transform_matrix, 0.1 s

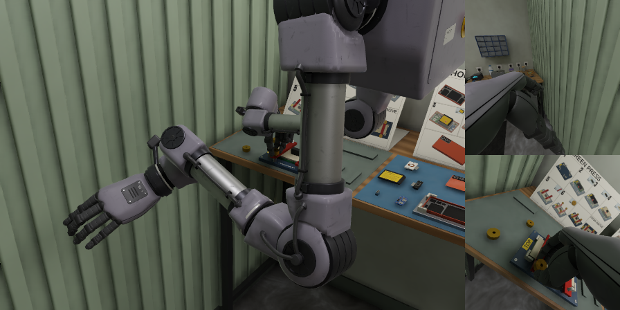R 453 -336 913, 0 0 -100, 2 -100 0, 18, tips 14 30 124, 22 63 125, 5 62 125, -12 43 56, -28 40 51. L 414 365 1063, 59 18 -78, -6 -96 -26, 96, tips 15 12 123, 26 -105 124, 5 -106 125, -16 -106 122, -40 -102 103. Base. Camera -291 846 1630, 54 -70 -47, -79 -61 -1
right matrix: 1.000 0.023 -0.001 0.453 0.023 -1.000 0.003 -0.336 -0.001 -0.003 -1.000 0.913; gripper: 0.018; thumb: 0.014 0.030 0.124; index: 0.022 0.063 0.125; middle: 0.005 0.062 0.125; ring: -0.012 0.043 0.056; little: -0.028 0.040 0.051
left matrix: 0.802 -0.056 0.594 0.414 -0.197 -0.965 0.175 0.365 0.564 -0.258 -0.785 1.063; gripper: 0.096; thumb: 0.015 0.012 0.123; index: 0.026 -0.105 0.124; middle: 0.005 -0.106 0.125; ring: -0.016 -0.106 0.122; little: -0.040 -0.102 0.103
base: 0.000 0.000 0.000

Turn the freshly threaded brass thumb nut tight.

right matrix: 1.000 0.005 -0.001 0.453 0.005 -1.000 0.003 -0.336 -0.001 -0.003 -1.000 0.913; gripper: 0.003; thumb: 0.018 0.046 0.119; index: 0.021 0.056 0.123; middle: 0.005 0.056 0.123; little: -0.028 0.040 0.050
left matrix: 0.802 -0.056 0.595 0.414 -0.197 -0.965 0.175 0.364 0.564 -0.257 -0.785 1.063
